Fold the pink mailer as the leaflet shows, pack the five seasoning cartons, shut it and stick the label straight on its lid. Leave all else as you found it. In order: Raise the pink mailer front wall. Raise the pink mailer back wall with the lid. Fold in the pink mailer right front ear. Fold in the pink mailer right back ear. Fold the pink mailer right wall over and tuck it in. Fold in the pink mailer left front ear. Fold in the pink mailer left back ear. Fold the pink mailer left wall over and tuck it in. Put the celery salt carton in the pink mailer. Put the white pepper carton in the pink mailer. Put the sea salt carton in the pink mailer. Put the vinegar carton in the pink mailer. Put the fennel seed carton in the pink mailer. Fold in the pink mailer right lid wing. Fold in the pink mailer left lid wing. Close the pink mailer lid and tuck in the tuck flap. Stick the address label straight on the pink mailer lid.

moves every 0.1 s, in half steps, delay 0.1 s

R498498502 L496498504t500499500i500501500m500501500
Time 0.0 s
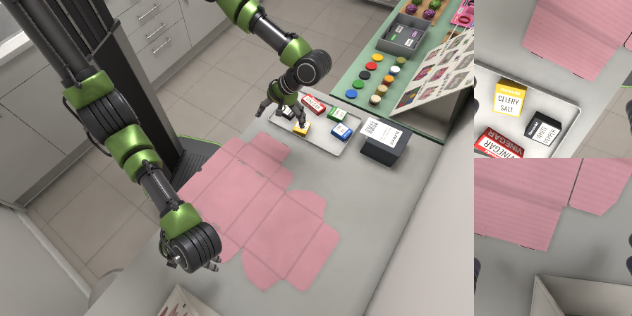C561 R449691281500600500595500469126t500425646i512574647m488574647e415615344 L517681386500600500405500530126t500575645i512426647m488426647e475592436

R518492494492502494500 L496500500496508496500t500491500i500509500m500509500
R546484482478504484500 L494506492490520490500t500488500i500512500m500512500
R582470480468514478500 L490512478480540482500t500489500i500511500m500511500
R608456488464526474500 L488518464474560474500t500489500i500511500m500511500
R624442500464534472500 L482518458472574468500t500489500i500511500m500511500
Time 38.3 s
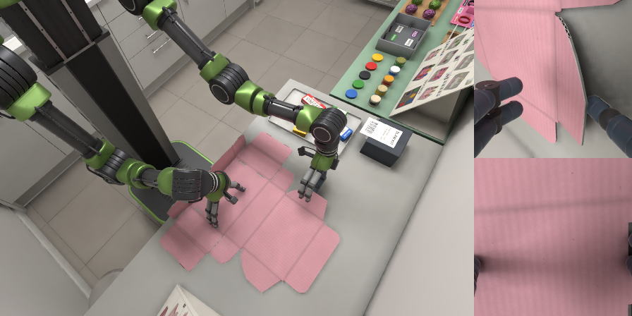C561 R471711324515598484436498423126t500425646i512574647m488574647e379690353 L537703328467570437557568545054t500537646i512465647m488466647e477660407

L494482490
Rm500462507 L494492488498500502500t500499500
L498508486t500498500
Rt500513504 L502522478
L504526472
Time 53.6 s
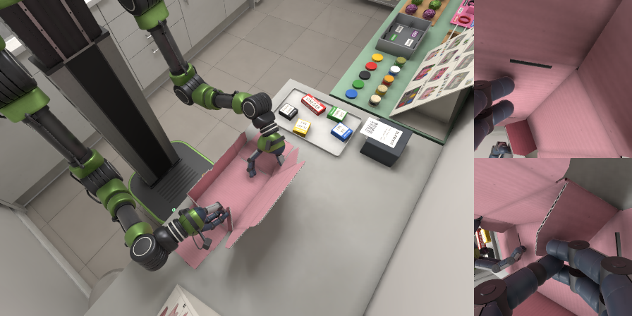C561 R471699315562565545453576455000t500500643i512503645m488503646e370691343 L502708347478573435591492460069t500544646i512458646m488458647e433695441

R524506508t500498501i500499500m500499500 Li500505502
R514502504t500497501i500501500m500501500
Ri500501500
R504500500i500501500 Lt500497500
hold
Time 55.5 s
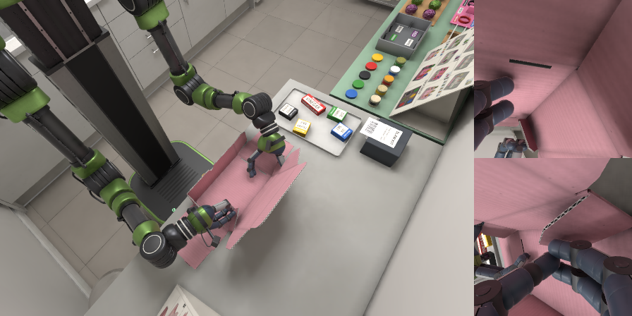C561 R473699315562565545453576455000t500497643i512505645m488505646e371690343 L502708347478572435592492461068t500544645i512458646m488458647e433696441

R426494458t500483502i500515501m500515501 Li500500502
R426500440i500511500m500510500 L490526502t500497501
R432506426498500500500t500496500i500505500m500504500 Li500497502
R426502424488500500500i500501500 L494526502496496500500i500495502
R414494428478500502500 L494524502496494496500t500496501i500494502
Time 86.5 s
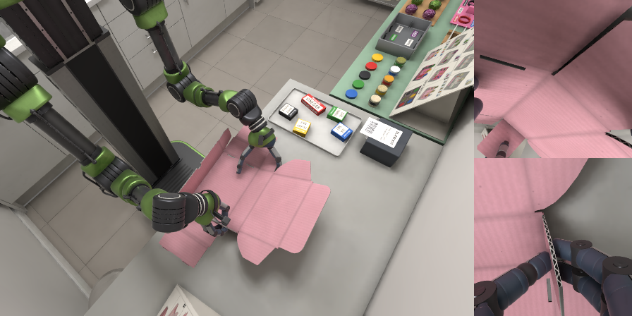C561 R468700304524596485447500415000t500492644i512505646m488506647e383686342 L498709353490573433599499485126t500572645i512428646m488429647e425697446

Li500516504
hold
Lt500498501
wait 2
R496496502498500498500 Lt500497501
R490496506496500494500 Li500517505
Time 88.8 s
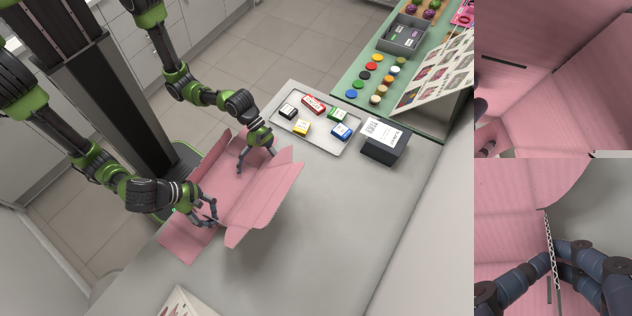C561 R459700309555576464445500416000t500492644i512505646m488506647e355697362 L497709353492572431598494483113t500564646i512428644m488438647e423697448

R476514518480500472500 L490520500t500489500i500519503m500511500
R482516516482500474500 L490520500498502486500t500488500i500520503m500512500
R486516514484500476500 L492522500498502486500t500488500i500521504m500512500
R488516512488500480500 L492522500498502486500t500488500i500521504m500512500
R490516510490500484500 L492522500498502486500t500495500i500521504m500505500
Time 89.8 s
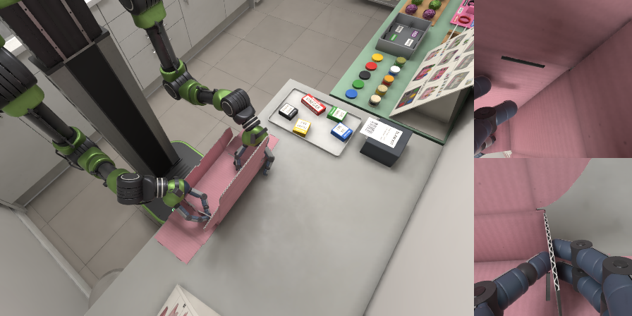C561 R454703313572550451444500417000t500492644i512505646m488506647e338697375 L493708353491571430597491478072t500540646i512440643m488461647e420698450

Rt500526484m500473484 L494526498498502488500
R500506502502498502500 L494526498498502488500i500519503
L494526498498502488500t500494499i500510503m500505499
L494526498t500482497i500518503m500513498
L494528500t500474493i500525501m500520496
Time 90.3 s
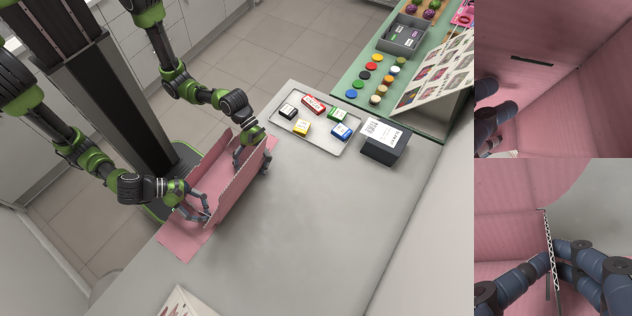C561 R454703313572549451444500417000t500492644i512505646m488506647e337697375 L491708353491570429596489476064t500537645i512447644m488464646e419698452

L494528500t500482496i500522502m500513498
L494530500t500489497i500522501m500508499
L492530500t500494500i500518502m500499502
L490530500t500497500i500515502m500495502
L490530500t500498501i500512502m500494502
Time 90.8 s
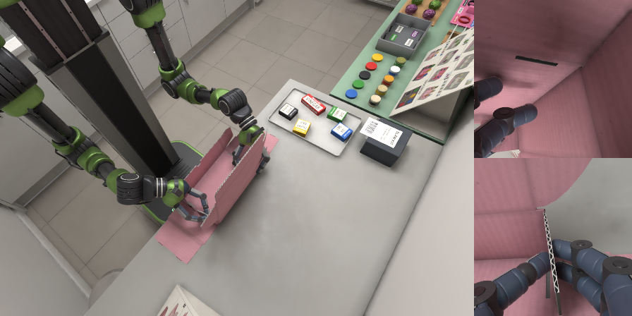C561 R454703313572549452444500417000t500492644i512505646m488506647e337697375 L490708354491570429596488476047t500528644i512450644m488479644e418698452

Lt500498500i500510502m500494501
L494530498t500498500i500508502m500495501
Li500507502
Lt500497500i500506502m500497500
Lt500497500i500505502
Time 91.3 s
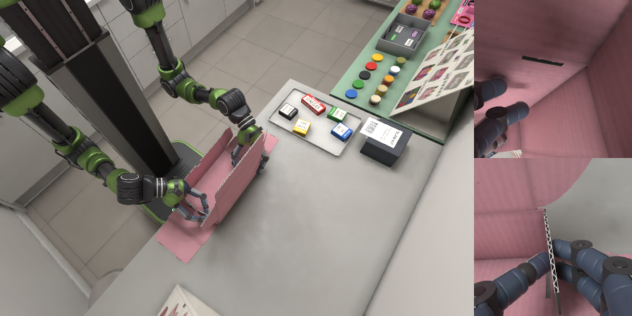C561 R454703313572549452444500417000t500492644i512505646m488506647e337697375 L489708354491570429596488476055t500534645i512453644m488471646e417698453

Lt500497500
Ri500478489m500473483 Lt500497500m500499500
hold
L498526498t500497500
L498518498
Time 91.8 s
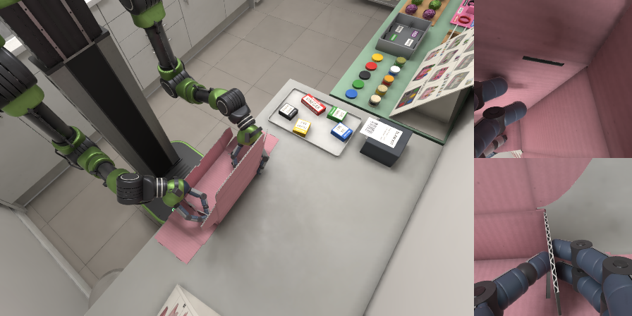C561 R454703313572549452444500417000t500492644i512505646m488506647e337697375 L489708354491570429596487476057t500535645i512453644m488469646e417698453

R504504498 L500514496i500504502
R506504498 L504514494500500492500
R512504494502502502500 L512514490i500504502
R518506492502504502500 L520514484498502494500
R524506488502504502500 L530516478498504494500
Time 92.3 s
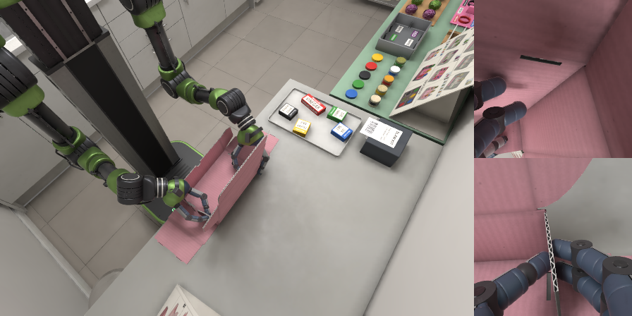C561 R454703313572549451444500417000t500492644i512505646m488506647e338697375 L490708354491571430596487475058t500535645i512451644m488469646e418698453

R528508486502506502500 L538516474498504494500m500499500
R532510484 L542516474500504494500
R532512486502506502500 L540516476500504494500t500503500m500495500
R528512488 L536516480500504494500t500506500m500494500
R520512490 L528516484
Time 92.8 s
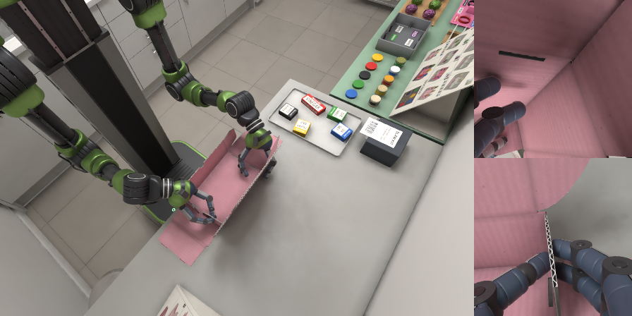C561 R459702311570549449441500419000t500492644i512505646m488505646e342698372 L496708350489570430595487472058t500533645i512447645m488468646e424697447

R514512492500502500500 L520516488
R510512494 Lt500499500i500511502m500500501
Lt500495500i500514502m500503500
R506512498502500502500 Lt500490498i500518501m500507499
Lt500488498i500521501m500509499
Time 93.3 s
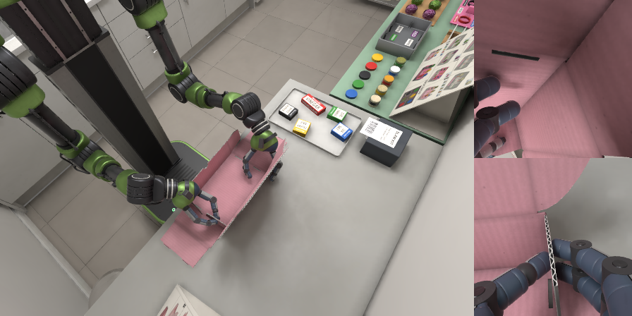C561 R461702310569549447440500420000t500492644i512505646m488505646e343698371 L499708348488570430595487470064t500536645i512447645m488464647e427697445

Lt500494499i500517501m500505500
Lt500503500i500510501m500499500
L506510500504500500500t500507501i500508501m500495500
L508504502508500506500t500507501i500507501m500494500
L508496502512504514500t500505501i500506501
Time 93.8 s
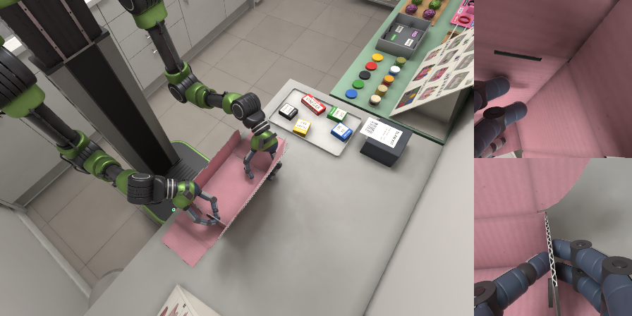C561 R462702310569549447440500420000t500492644i512505646m488505646e343698370 L499708348488571430595487470051t500531644i512455646m488469646e427697444

L506490502512510518500t500506501i500506501m500495501
L500488508506518516500t500505501
R500512498 L496492512500520508500
hold
hold
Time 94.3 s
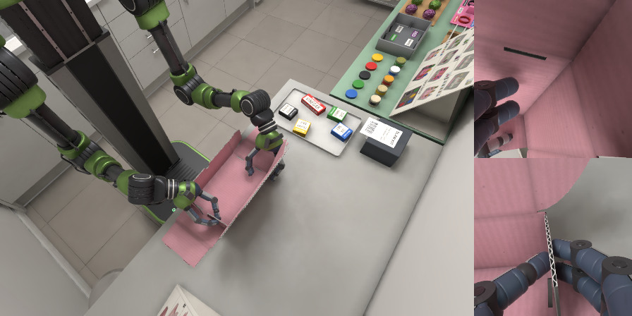C561 R462702309569549448440500420000t500492644i512505646m488505646e344698370 L500707349474572436592499461059t500539646i512462647m488463647e434696441

L498500502498502500500
hold
hold
hold
R500500500500500500500
hold
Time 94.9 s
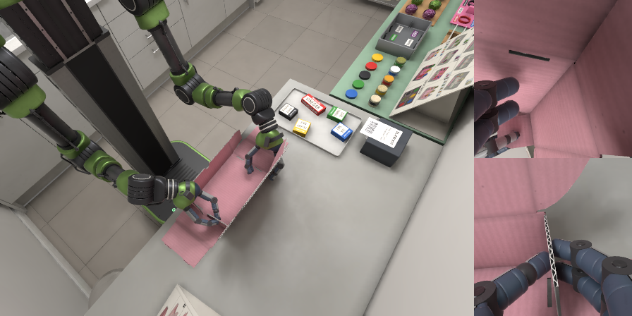C561 R462702309569549448440500420000t500492644i512505646m488505646e343698370 L499707350473572436592499460059t500539646i512462647m488462647e433696441

hold
hold
Ri500478487
R498504502
R498510502 L496498502500502500500
R496514502502502500500 L492498506498506500500
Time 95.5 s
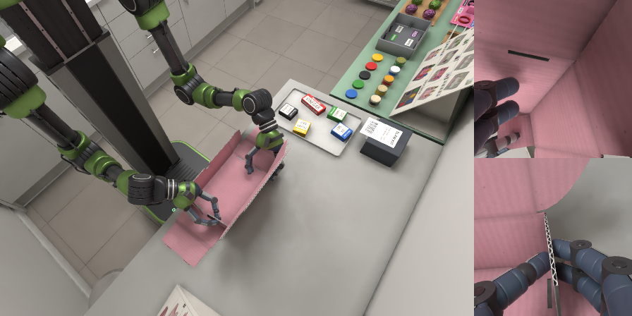C561 R462702309569549448440500420000t500492644i512505646m488505646e344698370 L499707350473572436592499460059t500539646i512462647m488462647e433696441

L488500510492510498500
R498514502 L488504514488512496500
R500512500 L490510512486508492500
L494514508486504492500
L496520504490502492500
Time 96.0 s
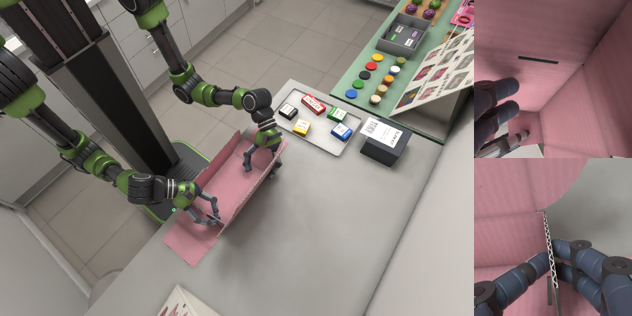C561 R462702310569549447439500421000t500492644i512505646m488505646e343698371 L497707352471568433589493454059t500539646i512462647m488462647e430696444

L498524502
L498528500496500498500
L498530500
hold
Li500499501
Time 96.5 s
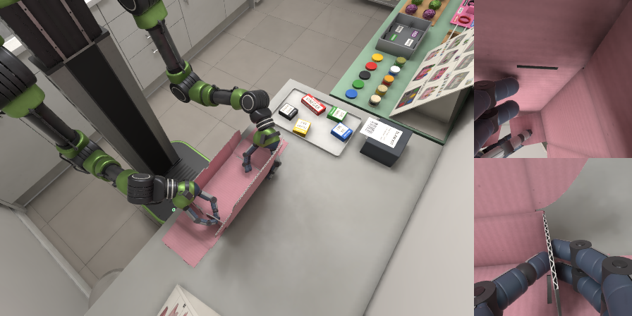C561 R461702310569549447439500421000t500492644i512505646m488505646e343698371 L497708352473566430588488454060t500540646i512462646m488462647e429697445

L500530500
Lt500498500
hold
Lt500499500i500501502m500502500
R500512500502500504500 L498530502i500505501m500505500
R496516504504500506500 L494530502t500501500
R492520508506498508500 L492530504m500504500
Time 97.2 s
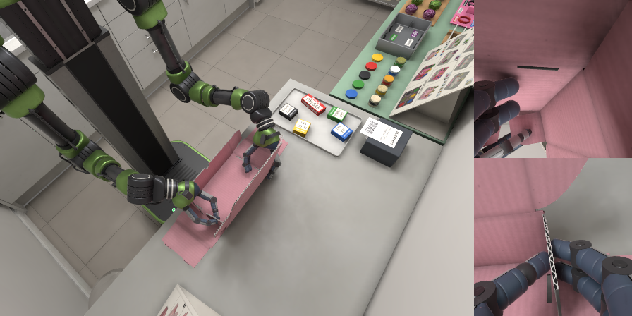C561 R461703310569549447439500421000t500492644i512505646m488505646e343698371 L497708352472566430588489454059t500540645i512463646m488464647e429697445

R488522510508498510500 L492530504t500497500i500501501
R490520508 Lt500493499i500502501m500503499
R494516506i500479489m500473482 Lt500492499i500502501m500504499
Lt500494499m500504499
Lt500494500i500503502m500505500
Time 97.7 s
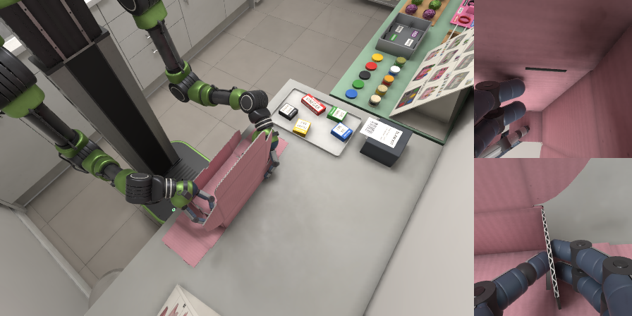C561 R459704311568553449440500420000t500492644i512504645m488506647e342698372 L496709352472566430589490455050t500536645i512468644m488469646e428697446

Lt500493500i500504502m500504500
Lt500492499i500505501m500504499
Lt500491498i500507501m500504499
Lt500490498i500508501m500504499
Rt500518491i500487494m500481489
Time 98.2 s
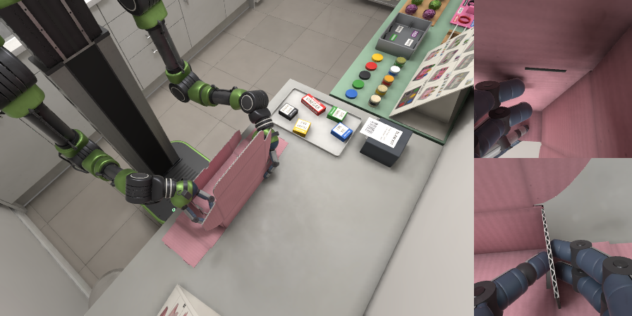C561 R459704311568553449440500420000t500492644i512504645m488506647e342698372 L496709352471566430589490455045t500534645i512468644m488476645e428697446

R500504502t500504498i500497499m500495498 Lt500493499i500506501m500500501
R500500502t500499500i500501500m500501500 Lt500495500i500505502m500498501
Rt500498500i500502500m500502500 Lt500497500i500504502m500496501
R500492502504500504500t500497500i500503500m500503500 Lt500497500i500503502
R498470502506500508500t500495500i500506500m500506499 Lt500498500i500502502
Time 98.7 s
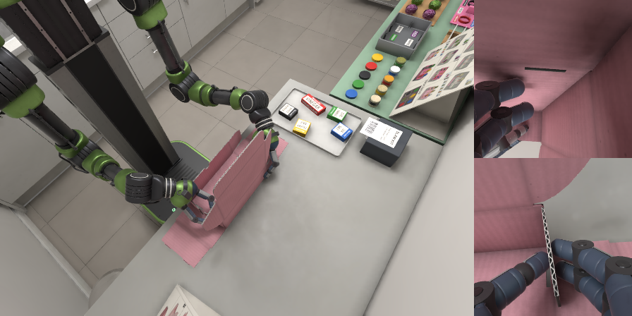C561 R459704312567554450440500420001t500489645i512507646m488508647e342698371 L496709352471566430588490454046t500534645i512468645m488476646e428697446

R490444500512500514500t500489500i500512500m500512499 Lt500498500m500498501
R476424490522500520500t500492501i500511501
R458422474532500522500 Lt500495499i500504502m500501500
R438440446540500516500i500504501 Lt500494499
R424470426546500512500t500499500
